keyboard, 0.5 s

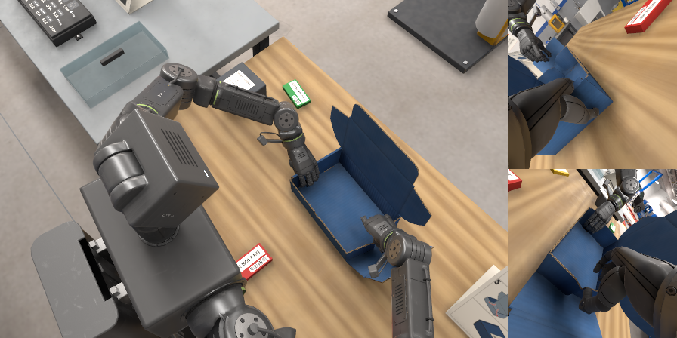R 253 1136 359, 12 99 6, -43 0 91, 19, tips 13 17 90, 14 62 91, 5 36 62, -8 34 56, -18 33 50. L 80 1211 561, 4 100 -7, -46 8 88, 3, tips 14 -43 102, 17 -59 104, 3 -58 104, -10 -58 101, -24 -70 92. Base. Camera 2034, -4 90 44, 100 4 0

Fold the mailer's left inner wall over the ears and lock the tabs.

R> a8 s7 q1 j1 L> i1 x3
